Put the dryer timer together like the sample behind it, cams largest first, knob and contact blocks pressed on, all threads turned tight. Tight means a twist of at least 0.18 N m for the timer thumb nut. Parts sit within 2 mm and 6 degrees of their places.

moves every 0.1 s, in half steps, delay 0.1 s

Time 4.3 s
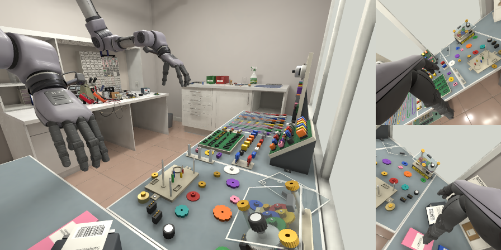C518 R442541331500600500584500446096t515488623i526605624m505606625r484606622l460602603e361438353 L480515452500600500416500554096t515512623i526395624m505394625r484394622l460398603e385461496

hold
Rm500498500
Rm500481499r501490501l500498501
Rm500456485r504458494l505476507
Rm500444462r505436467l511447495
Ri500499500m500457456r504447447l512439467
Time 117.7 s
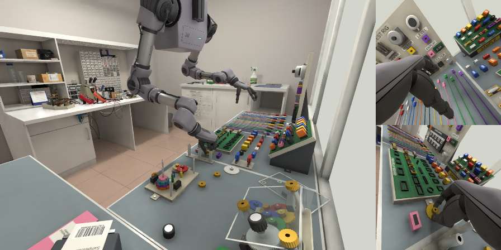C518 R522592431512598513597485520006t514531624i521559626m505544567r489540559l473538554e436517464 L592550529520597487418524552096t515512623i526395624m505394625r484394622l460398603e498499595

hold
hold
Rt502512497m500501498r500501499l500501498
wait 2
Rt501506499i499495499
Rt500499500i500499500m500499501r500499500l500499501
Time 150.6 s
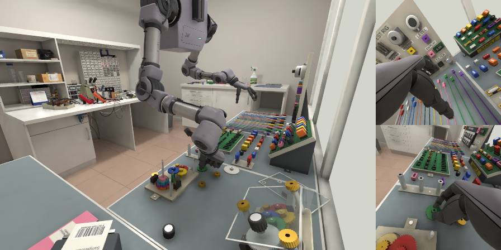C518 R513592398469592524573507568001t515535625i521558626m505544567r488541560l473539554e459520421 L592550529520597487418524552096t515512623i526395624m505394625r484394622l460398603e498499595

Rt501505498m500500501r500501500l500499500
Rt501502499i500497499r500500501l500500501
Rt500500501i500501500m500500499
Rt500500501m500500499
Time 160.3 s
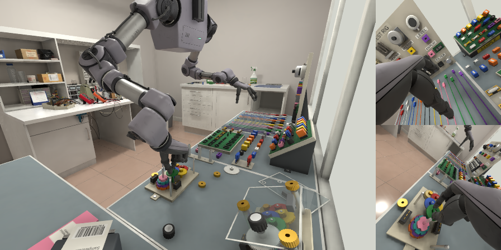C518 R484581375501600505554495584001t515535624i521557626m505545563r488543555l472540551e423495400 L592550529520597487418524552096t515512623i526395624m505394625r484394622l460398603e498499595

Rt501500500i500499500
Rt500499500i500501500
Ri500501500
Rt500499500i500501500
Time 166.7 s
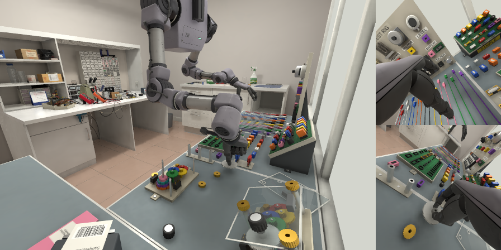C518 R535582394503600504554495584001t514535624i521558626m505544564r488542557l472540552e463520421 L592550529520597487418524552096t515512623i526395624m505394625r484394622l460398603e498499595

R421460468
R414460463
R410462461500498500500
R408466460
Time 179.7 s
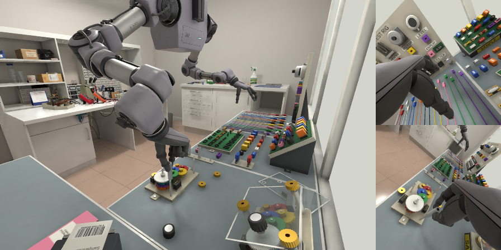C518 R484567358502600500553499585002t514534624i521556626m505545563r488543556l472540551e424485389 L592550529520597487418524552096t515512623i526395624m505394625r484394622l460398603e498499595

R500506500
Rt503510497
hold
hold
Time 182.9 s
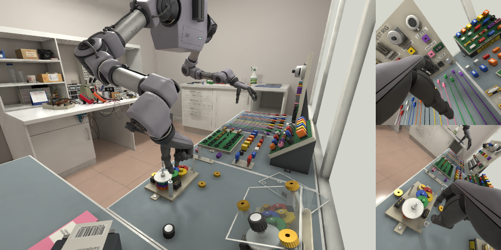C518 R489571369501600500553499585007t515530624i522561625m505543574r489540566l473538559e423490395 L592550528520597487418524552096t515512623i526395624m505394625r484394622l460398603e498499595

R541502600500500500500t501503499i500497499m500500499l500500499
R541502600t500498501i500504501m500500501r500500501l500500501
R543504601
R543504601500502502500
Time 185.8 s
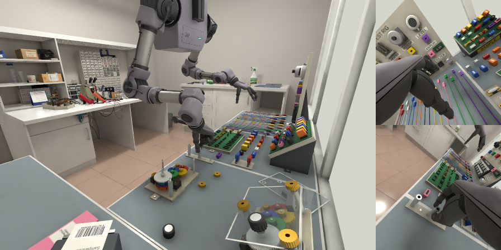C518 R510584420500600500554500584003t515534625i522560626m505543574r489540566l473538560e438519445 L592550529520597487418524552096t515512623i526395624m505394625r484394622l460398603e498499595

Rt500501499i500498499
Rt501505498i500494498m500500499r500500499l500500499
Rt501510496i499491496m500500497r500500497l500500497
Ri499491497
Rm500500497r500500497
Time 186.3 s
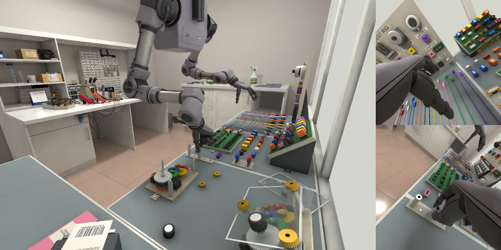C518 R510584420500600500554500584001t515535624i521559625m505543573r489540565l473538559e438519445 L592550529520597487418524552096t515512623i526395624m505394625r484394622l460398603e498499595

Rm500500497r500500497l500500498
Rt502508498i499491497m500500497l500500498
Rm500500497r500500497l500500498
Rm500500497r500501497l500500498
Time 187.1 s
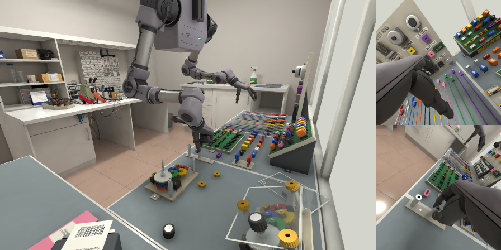C518 R510581420500600500554500584000t514536624i521558625m505544565r488541557l473538553e436519444 L592550529520597487418524552096t515512623i526395624m505394625r484394622l460398603e498499595

R492464471m500501498r500501499l500501498
R488464451504500499500
R486466437504500498500
R482464422503500496500
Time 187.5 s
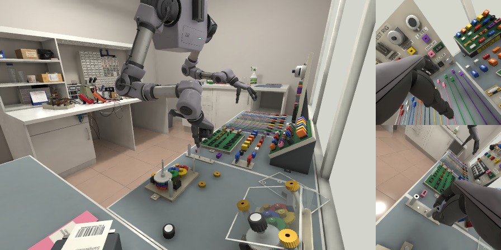C518 R508574412501600501554498584001t514536624i521558625m505544563r488542556l472540551e429513428 L592550529520597487418524552096t515512623i526395624m505394625r484394622l460398603e498499596

R481464416505500495500
R482466422
R485468431504500498500
R487478449504500498500t503509498r500501500l500501500
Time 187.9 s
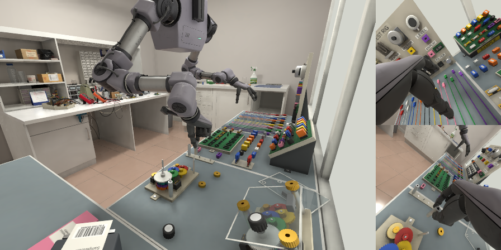C518 R504566395503600504553495584001t514536624i521558625m505545563r488542556l472540551e423500406 L592550528520597487418524552096t515512623i526395624m505394625r484394622l460398603e498499596

R489488465
R493500481
R497510490
R499510496
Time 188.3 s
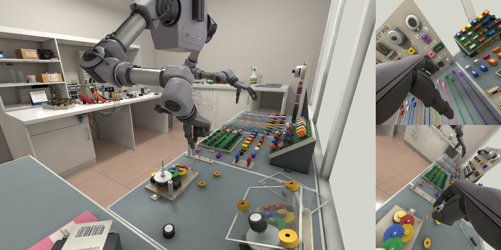C518 R503564388504600505553493584001t515536624i521558625m505545563r488543556l472540551e423496401 L592550528520597487418524552096t515512623i526395624m505394625r484394622l460398603e498499595

hold
hold
hold
hold
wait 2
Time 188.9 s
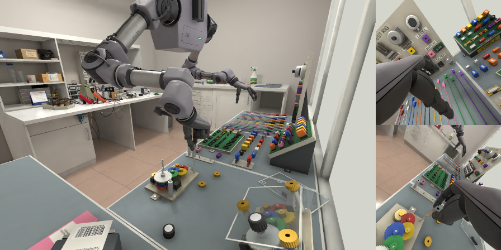C518 R503565388504600505553493584001t515536624i521558625m505545563r488543556l472540551e423497401 L592550529520597487418524552096t515512623i526395624m505394625r484394622l460398603e498499595

hold
R502504502496500502500
R504506501495500505500
R504506501496500502500
R500508500
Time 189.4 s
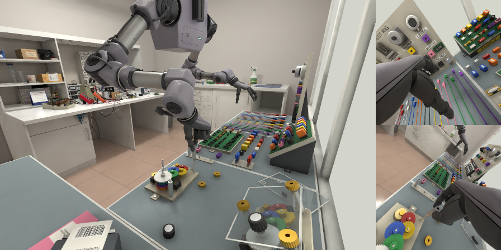C518 R503566388502600503554496584001t515536624i521558625m505545563r488543556l472540551e424499403 L592550529520597487418524552096t515512623i526395624m505394625r484394622l460398603e498499595

R498510500
R500508500
hold
R500502500
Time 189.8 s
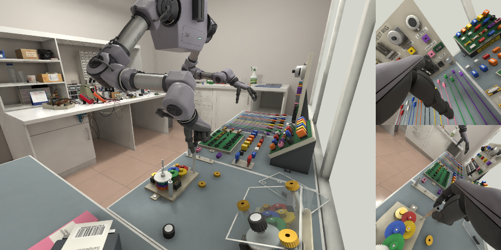C518 R503567388502600503554497584001t515536624i521558625m505545563r488543556l472540551e425500404 L592550529520597487418524552096t515512623i526395624m505394625r484394622l460398603e498499595

hold
hold
R500514500
R500526500
R500534502
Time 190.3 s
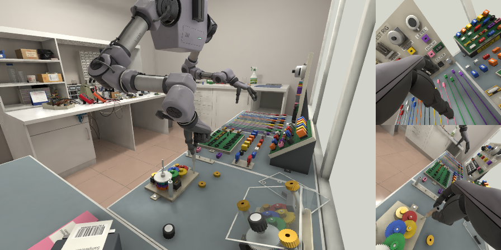C518 R503570388502600503554497584001t515536624i521558625m505545563r488543556l472540551e426502406 L592550529520597487418524552096t515512623i526395624m505394625r484394622l460398603e498499595

R500538500
R500538500
R500536500
R500532500
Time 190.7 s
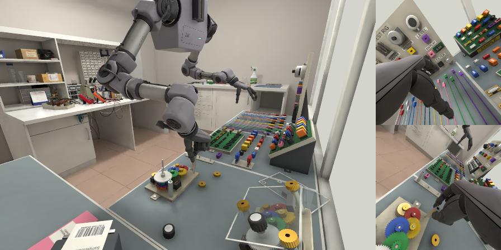C518 R503579388502600503554497584001t515536625i521558625m505545563r488543556l472540551e431507410 L592550528520597487418524552096t515512623i526395624m505394625r484394622l460398603e498499595

R500528500t501507498i499494498
R500516500t501502499i500498499
Rt500499500i500501500
R500500500
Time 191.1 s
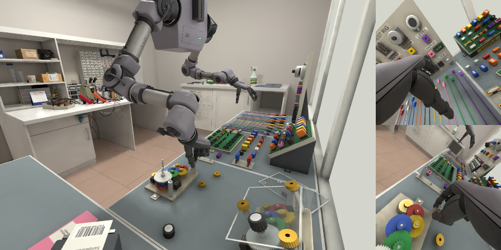C518 R503583388502600503554497584002t515535624i522559625m505545563r488543556l472540551e433509412 L592550529520597487418524552096t515512623i526395624m505394625r484394622l460398603e498499595

Rt500499500i500501500
Rt500499500i500501500
Rt500497500i500503500
Rt500493500i500506500m500499503r500499503l500499502
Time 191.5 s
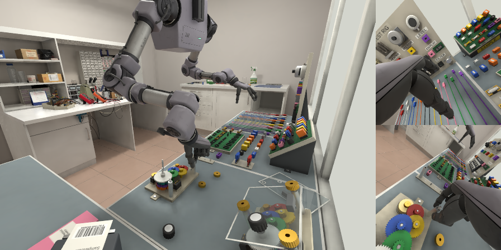C518 R503583388502600503554497584005t515533625i522561625m505545563r488543556l472540551e433509412 L592550529520597487418524552096t515512623i526395624m505394625r484394622l460398603e498499595

Rt500494500i500505500m500500506r500498506l501498505
Rt500496500i500503500m500500506r500497507l501497506
Rm500500506r500498506l500498506
Rm500500505r500499504
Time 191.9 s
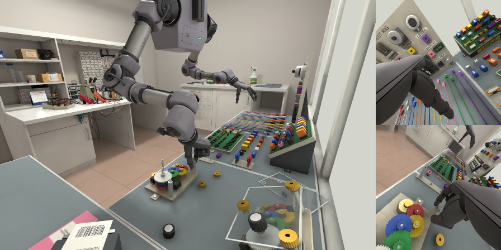C518 R503582388502600503554497584012t515527625i522566625m505544570r489540563l473537557e433509412 L592550529520597487418524552096t515512623i526395624m505394625r484394622l460398603e498499595

Rm500499504r500500503
Rm500500503l500500501
hold
hold
R500476500
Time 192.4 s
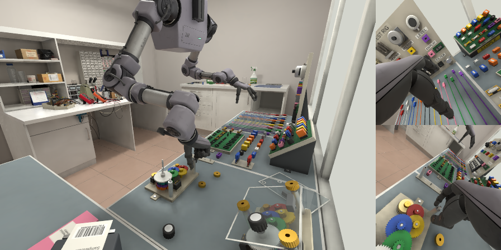C518 R503582388502600503554497584013t515527625i522566625m505544574r489540566l473537559e433509412 L592550529520597487418524552096t515512623i526395624m505394625r484394622l460398603e498499595

R500452502
R497448508
R497458525t500503500i500499500
R497476551500500500500t501504499i500498499
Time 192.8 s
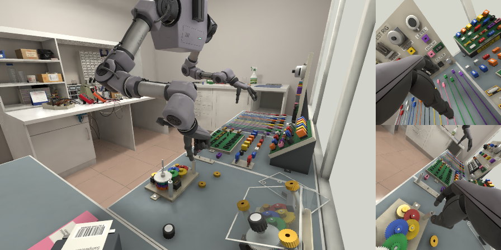C518 R503573390502600502554497584012t515528625i522565625m505544574r489540566l473537559e426504409 L592550528520597487418524552096t515512623i526395624m505394625r484394622l460398603e498499595

R493492573498500502500t501508498i500494498m500500498r500500498l500500499
R490502590t500501500i500498500m500499500r500499500l500500501
R489504598t500502500i500499500r500499500l500501500
R489504600498500500500t500505499i500496499m500500498r500500498l500501498
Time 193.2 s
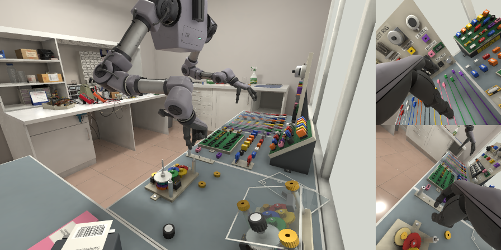C518 R501572406501600501554498584005t515532624i522562625m505543574r489540565l473537559e422505418 L592550529520597487418524552096t515512623i526395624m505394625r484394622l460398603e498499595

R491504600498500502500t500498501i500501501m500501500r500500501l500501500
R494504579t500497501l500499501
R495502553m500500502r500500502
R495500527
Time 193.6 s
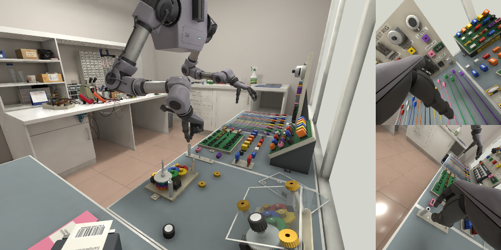C518 R499573426500600500554500584008t515531625i522563626m505544574r489540566l473537560e421511444 L592550529520597487418524552096t515512623i526395624m505394625r484394622l460398603e498499595

hold
hold
hold
hold
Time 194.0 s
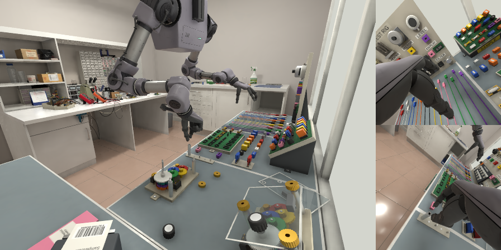C518 R499573427500600500554500584008t515530625i522563626m505544574r489540566l473537560e421511446 L592550528520597487418524552096t515512623i526395624m505394625r484394622l460398603e498499595

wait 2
R500520500
R500536500
R500540502
R500534502498500500500
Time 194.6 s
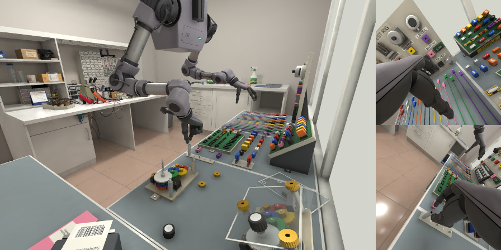C518 R499578427500600501554500584008t515530625i522563626m505544574r489540566l473537560e424513448 L592550529520597487418524552096t515512623i526395624m505394625r484394622l460398603e498499595

R500528500
R500522500
R500514500
hold
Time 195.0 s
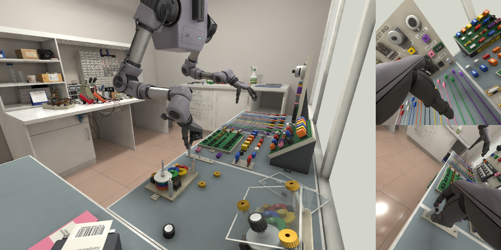C518 R499583427500600500554500584008t515530625i522563626m505544574r489540566l473537560e426514450 L592550529520597487418524552096t515512623i526395624m505394625r484394622l460398603e498499595

hold
Rt500503500i500498500
Rt500507500i500494500
hold
Rt500506500i500494500
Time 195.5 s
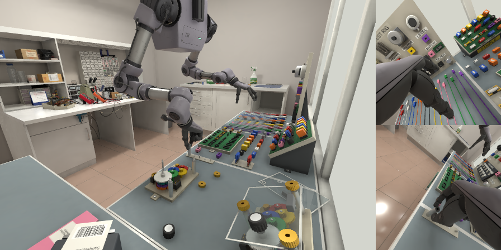C518 R499584427500600500554500584003t515534625i522560626m505544574r489540566l473537560e426514450 L592550529520597487418524552096t515512623i526395624m505394625r484394622l460398603e498499595

Rt500503499i500496499
Rt501507497i500492497m500500498r500500498l500501498
Rt501511496i499489495m500500497r500500497l500500497
Ri499490496m500500497
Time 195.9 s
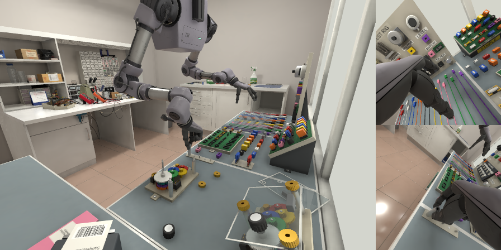C518 R499584427500600500554500584001t515535625i521558626m505544573r489540565l473538559e426514450 L592550529520597487418524552096t515512623i526395624m505394625r484394622l460398603e498499595

Rt502512496i499490496m500500497r500500497l500500498
Rm500500497r500500497l500500498
Rm500500497l500500498
R500496500t503511497i499489496m500500497r500500497l500500498
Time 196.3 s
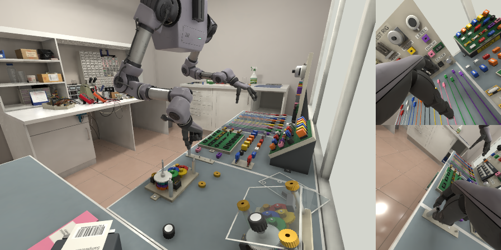C518 R499584427500600500554500584000t514536624i521558626m505544569r489540561l473538556e426514450 L592550529520597487418524552096t515512623i526395624m505394625r484394622l460398603e498499595

R500484498
R495470493m500500497r500501497l500501498
R489466481
R482468470m500500497r500501498l500501498
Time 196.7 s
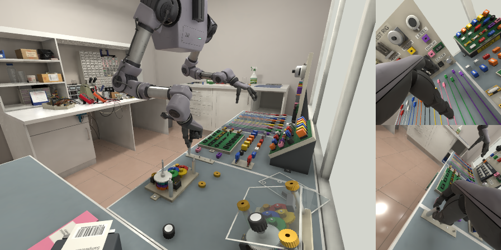C518 R498579426500600500554500584000t514536624i521558626m505544566r489540558l473538554e422512446 L592550529520597487418524552096t515512623i526395624m505394625r484394622l460398603e498499595

R474470453502500498500
R464474438
R456474423t503511497m500501498r500501499l500501499
R451472416502500500500
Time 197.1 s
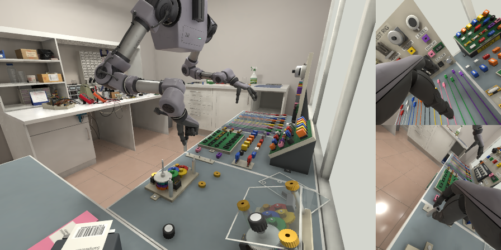C518 R492573415501600500554500584000t514536624i521558626m505544564r488541557l473539552e410498421 L592550529520597487418524552096t515512623i526395624m505394625r484394622l460398603e498499596

R448470414502500498500
R448470414502500498500
R453472419
R460474427
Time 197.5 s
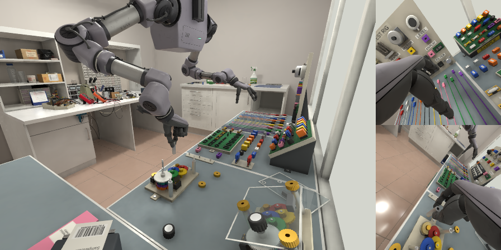C518 R480567397501600501554498584000t514536624i521558626m505545562r488542556l472540552e409466389 L592550529520597487418524552096t515512623i526395624m505394625r484394622l460398603e498499596

R471482445502500498500
R479488460
R487500477
R494510489
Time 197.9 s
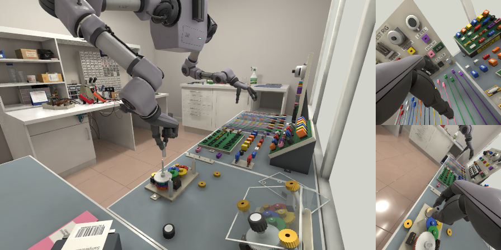C518 R475563386502600502554497584000t514536624i521558626m505545562r488542556l472540552e417452378 L592550528520597487418524552096t515512623i526395624m505394625r484394622l460398603e498499595

hold
R498504500
R500500498
hold
